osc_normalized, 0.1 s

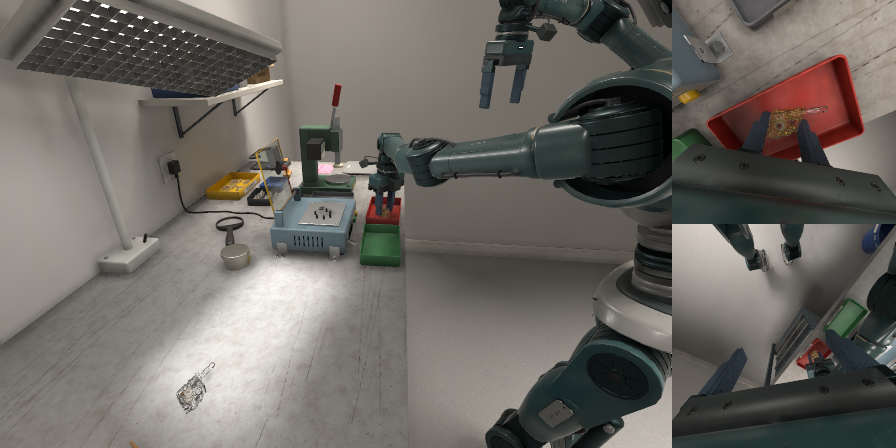R 352 13 365, 0 0 -100, 0 100 0, 110. L 624 105 25, 5 1 -100, 7 -100 -1, 38. Camera -116 803 476, 74 -51 -44, -58 -81 -3

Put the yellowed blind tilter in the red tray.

[0.000, 0.000, 0.000, 0.000, 0.000, 0.000, -1.00, 0.000, 0.000, 0.000, 0.000, 0.000, 0.000, 0.03]
